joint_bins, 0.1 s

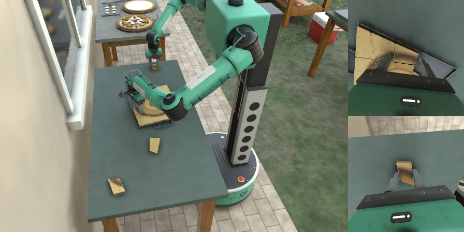R joints 61 76 -97 115 -114 62 129, 413 -420 26, 1 0 -100, -99 -12 -1, 38. L joints 63 18 -87 86 64 -83 92, 569 22 33, 0 0 -100, 41 -91 0, 75. Torso joints 773. Base. Camera 577 1217 1039, -13 -73 -67, -98 19 -1

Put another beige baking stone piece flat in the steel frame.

128 128 128 128 128 128 127 65 128 128 128 128 128 128 128 174 128 128 128 128
